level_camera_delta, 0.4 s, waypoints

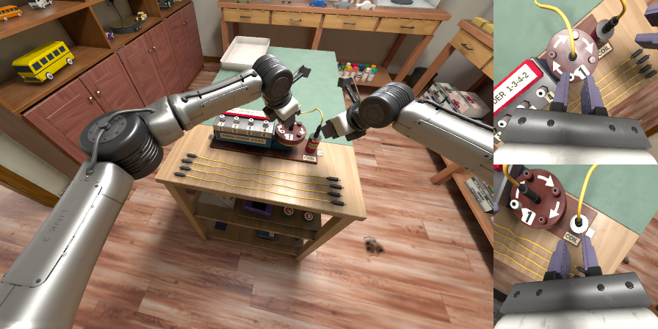R 253 375 413, -21 84 50, 89 -5 45, 21. L 120 360 444, 38 88 27, 51 4 -86, 21. Camera 531, 0 80 60, 100 0 0

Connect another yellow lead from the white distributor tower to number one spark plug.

R505499446469478462500 L413500463490519545500
